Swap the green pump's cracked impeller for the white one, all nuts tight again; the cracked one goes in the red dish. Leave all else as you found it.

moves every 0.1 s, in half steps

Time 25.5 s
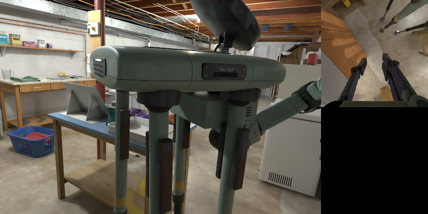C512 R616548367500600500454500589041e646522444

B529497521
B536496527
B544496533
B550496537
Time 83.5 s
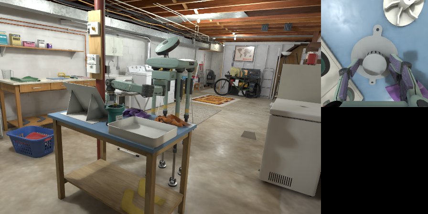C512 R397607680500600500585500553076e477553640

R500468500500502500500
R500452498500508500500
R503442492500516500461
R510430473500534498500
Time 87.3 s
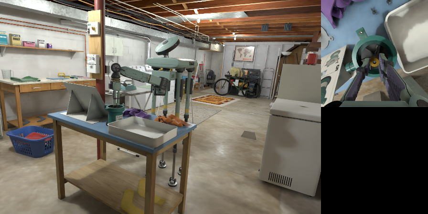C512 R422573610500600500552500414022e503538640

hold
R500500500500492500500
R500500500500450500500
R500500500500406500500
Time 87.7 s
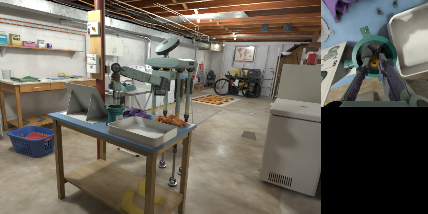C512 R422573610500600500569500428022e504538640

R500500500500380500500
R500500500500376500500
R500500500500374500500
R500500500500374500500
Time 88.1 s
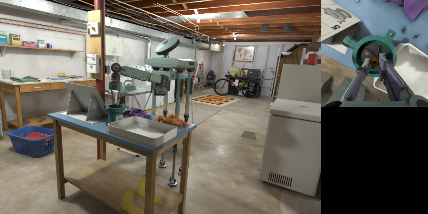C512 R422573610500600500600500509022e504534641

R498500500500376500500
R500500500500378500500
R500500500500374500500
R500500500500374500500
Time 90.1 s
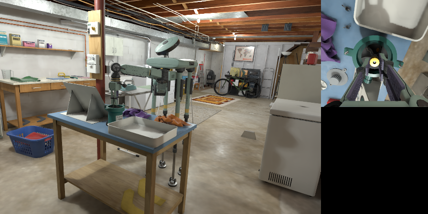C512 R422572610500600500479500402022e504524645

R500500500500424500500
R500500500500470500500
hold
hold
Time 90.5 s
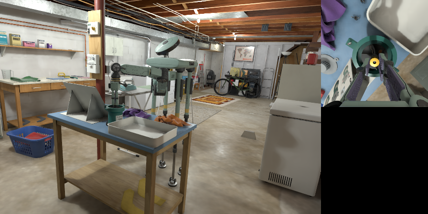C512 R422572610500600500502500400022e504523646

R500500500500500500510
R500500500500500500509
hold
hold
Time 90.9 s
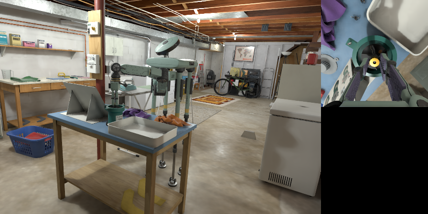C512 R422572610500600500502500400031e504523646

R500500500500508500500
R500500500500546500500
R500500500500588500500
R500500500500610500500
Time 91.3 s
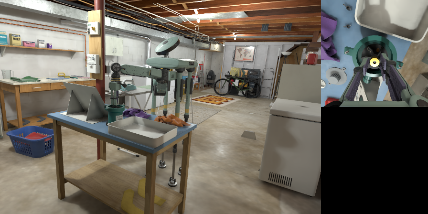C512 R422572610500600500462500407031e505524645

R500500500500612500500
R500500500498616500500
R500500500500614500500
R502500500500616500500
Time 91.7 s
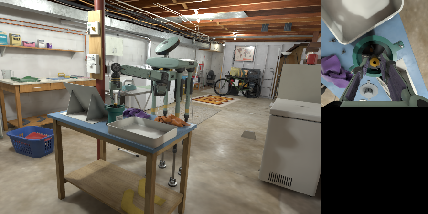C512 R422572610500600500407500464031e505529643

R500500500500616500500
R500500498500614500500
R498500500500614500500
R500502500500614500500
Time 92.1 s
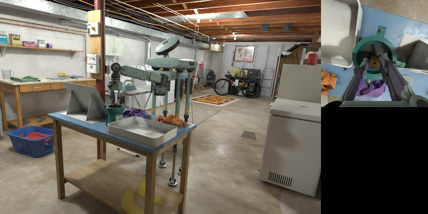C512 R422572610500600500410500544031e504533642

R500500500500616500500
R500500498500614500500
R500500500500614500500
R500500500500612500500e502496502
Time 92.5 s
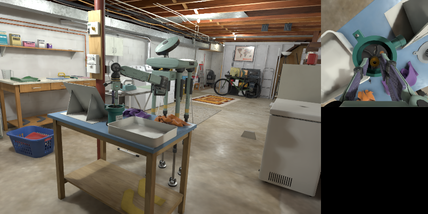C512 R422572610500600500470500596031e503536641

R500500500500616500500
R500500500500614500500
R498500500500614500500e500502500
R498502500500614500500e502494502
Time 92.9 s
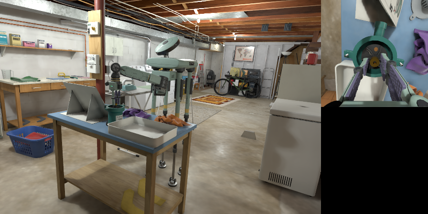C512 R422572610500600500549500587031e503536641

R500500500500616500500
R500500500500616500500
R500500500500616500500e500508498
R500500502500614500500e504488504
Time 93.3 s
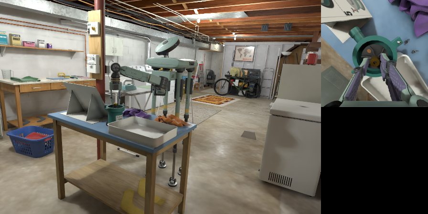C512 R422572610500600500595500533031e503537640

R500498500500606500469
R500498500500570500500
R500502500500528500500
R500502500
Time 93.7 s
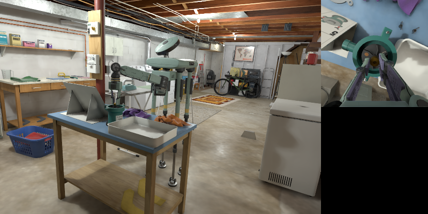C512 R422572610500600500598500483023e504536641

hold
hold
hold
hold
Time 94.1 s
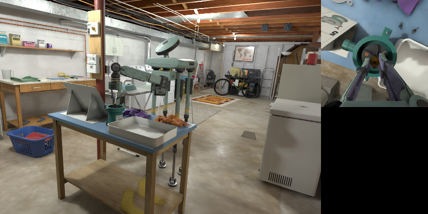C512 R422572610500600500599500483022e504536641

R500502500500492500500
R500502500500452500500
R500502500500410500500
R500502500500386500500
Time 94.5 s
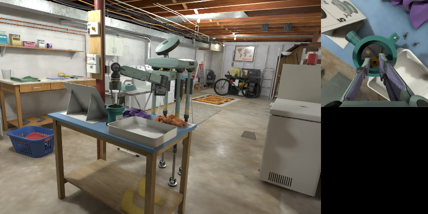C512 R422572610500600500597500525022e504534641

R500502500500380500500
R500502500500380500500
R500502500500380500500
R500502500500380500500
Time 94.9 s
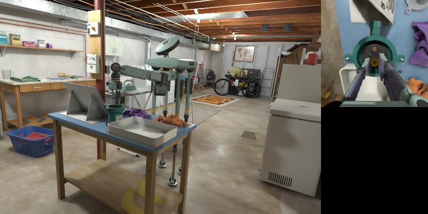C512 R422572610500600500553500585022e504530643

R500502500500382500500
R500502500500380500500e503472512
R500502500500380500500
R500502500500378500500e504492504
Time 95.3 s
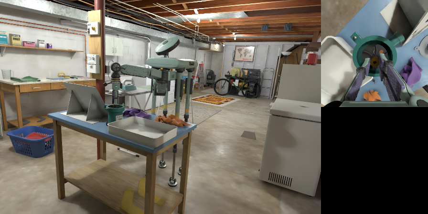C512 R422572610500600500461500592022e504525645

R500502500500380500500
R500502500500380500500e502502500
R500502500500378500500e502506498
R500502500500380500500
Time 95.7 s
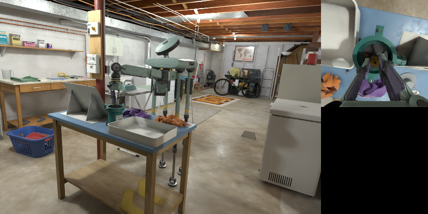C512 R423572610500600500409500540022e504525645

R500502500500382500500e502504498
R500502500500380500500e500504498
R498502500500378500500e500500500
R498502500500382500500e500502498
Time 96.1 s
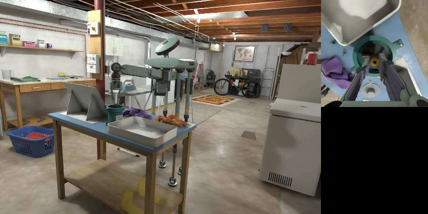C512 R423572610500600500414500449022e505525645

R498502500500380500500
R500502500500380500500
R500502500500382500500e500500500
R500502500500408500500
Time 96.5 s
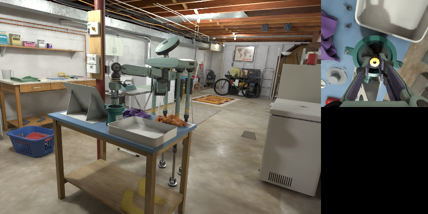C512 R422572610500600500479500402022e505524645

R500502500500436500510e498504498
R500502500500464500509
R500502500500484500500
R500498500
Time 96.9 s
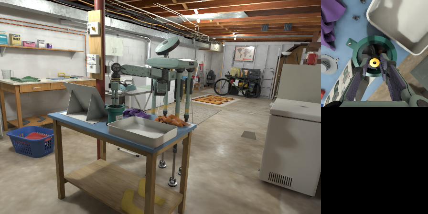C512 R422572610500600500502500400031e505524645

hold
hold
hold
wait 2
R500500500500546500500
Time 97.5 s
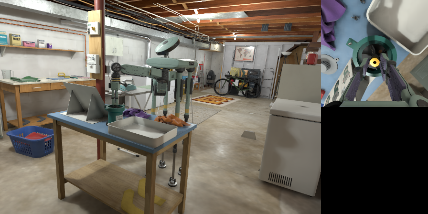C512 R422572610500600500502500400031e505524645

R500500500500590500500
R500502500500612500500
R500500498500616498500
R500500500500616500500
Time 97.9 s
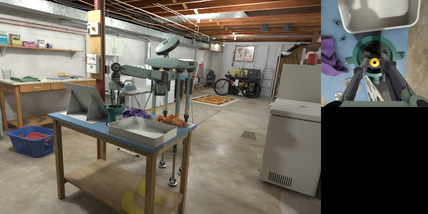C512 R422572610500600500428500430031e505528644

R500500500500616500500
R500502500500614500500
R500500500498616500500
R500500500500614500500
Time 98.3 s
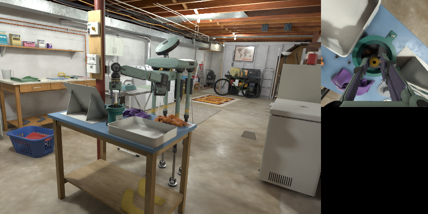C512 R422572610500600500400500504031e504532642

R502500498500614500500
R500500498500616500500
R500502498500612500500
R498500500500616500500e498502500
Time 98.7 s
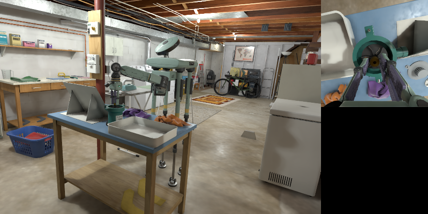C512 R422572610500600500434500576031e504535641

R498500500500614500500
R500500500500616500500
R500500500500616500500
R500500500500614500500e502492502
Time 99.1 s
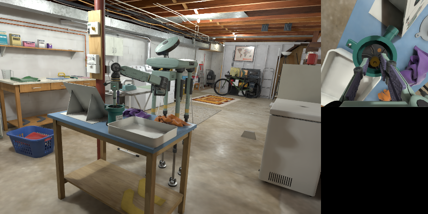C512 R422572609500600500511500599031e503537640

R498500502500612500500
R500498500500616500500
R500502500500614500500
R500502500500614500500e502494502
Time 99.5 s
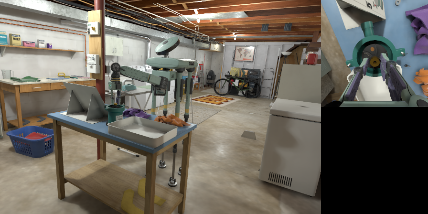C512 R422572610500600500580500560031e503537640

R500500502500616500500e505482506
R500498500500614500500
R500500500500606500469
R500500500500570500500
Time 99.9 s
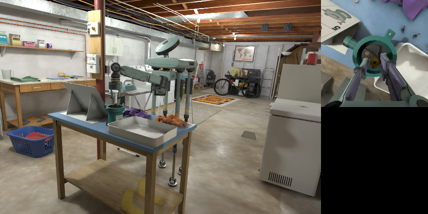C512 R422572610500600500600500495031e503536641

R500500500500528500500
hold
hold
hold
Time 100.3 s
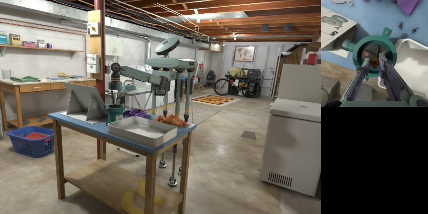C512 R422572610500600500598500483022e503536640

hold
hold
R500500500500492500500
R500500500500452500500
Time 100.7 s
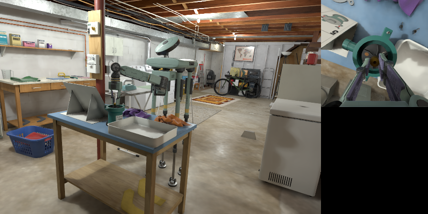C512 R422572610500600500599500488022e503536640

R500500500500410500500
R500500500500384500500
R500500500500380500500
R500500500500378500500
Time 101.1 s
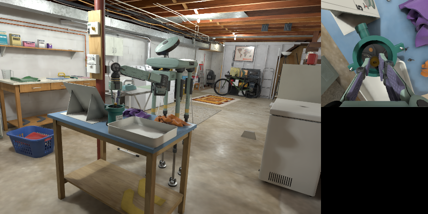C512 R422572610500600500578500563022e504533641

R500500500500378500500
R500500500500380500500
R500500500500380500500
R500500500500380500500
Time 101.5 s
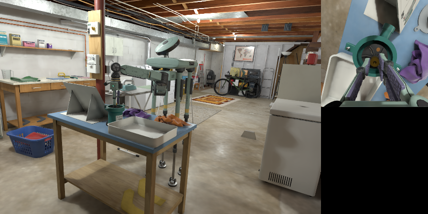C512 R422572610500600500503500600022e504529643

R500500500500378500500
R500500500500380500500
R500500500500382500500e500492504
R500500500500380500500e498498500
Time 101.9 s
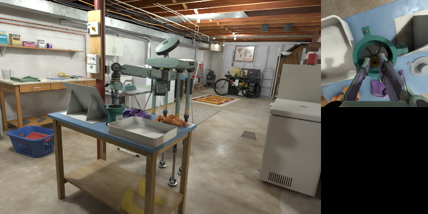C512 R423572610500600500426500568022e504525645

R500500500500380500500e500498500
R498500500500382500500e500502498
R498500500500378500500
R498500500500380500500e500502500
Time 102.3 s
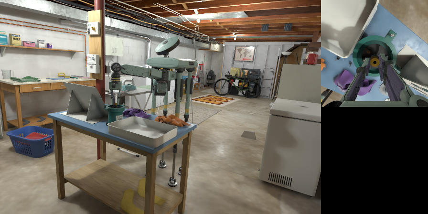C512 R423572610500600500401500489022e505525645

R498500500498382500500e500504500
R498500500500378500500
R498500500500380500500e498502498
R498500500500382500500
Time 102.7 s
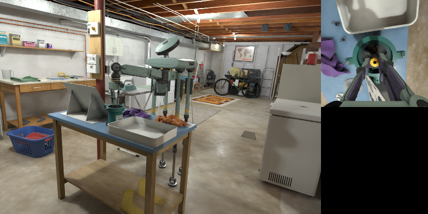C512 R422572610500600500443500418022e505525645

R498500500500384500500
R500500500500408500500e495486506
R500500500500436500510
R500500500500464500509
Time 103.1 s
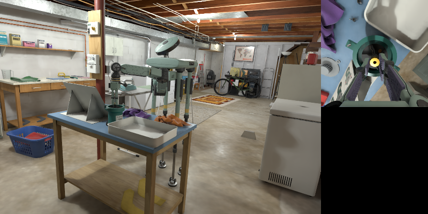C512 R422572610500600500499500400027e505523646

R500500500500486500500
hold
hold
hold
hold
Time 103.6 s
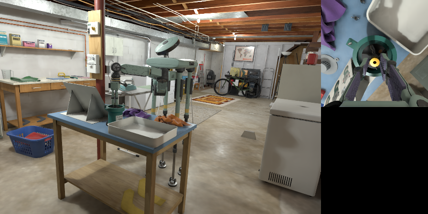C512 R422572610500600500502500400031e505523646

R500498500500550500500
R500498500500598500500
R500500498500624500500
R500502498500624500500
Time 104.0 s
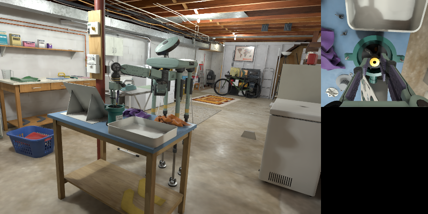C512 R422572610500600500440500420031e505526644

R500502500500624500500
R500500500500624500500
R500500500498624500500
R500500498498624500500
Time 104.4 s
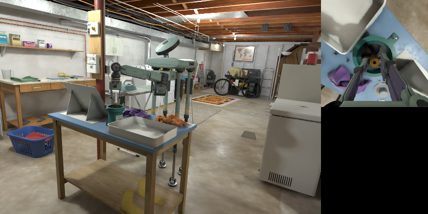C512 R422572610500600500400500496031e504531642

R500500500500626500500
R500500500500626500500
R500500500500624500500
R500500498500622500500
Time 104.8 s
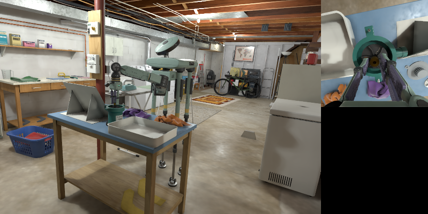C512 R422572610500600500435500576031e504534641

R500500500500624500500e498504498
R500502500500624500500
R500500500498626500500
R498500500500626500500e496508498
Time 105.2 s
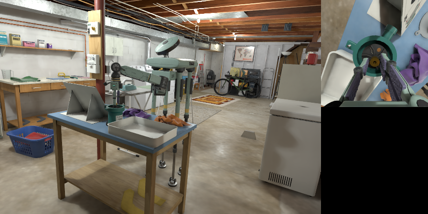C512 R422572610500600500518500598031e504536640

R498500500500626500500e500488504
R500500500500624500500
R500500500500624500500
R500500500500626500500e498504498
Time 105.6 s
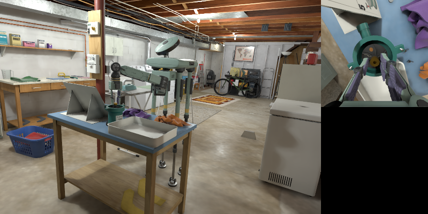C512 R422572610500600500587500549031e503536641

R500500500500624500500e502488504
R500498502500626500500
R500500502500626500500
R500502500500618500469
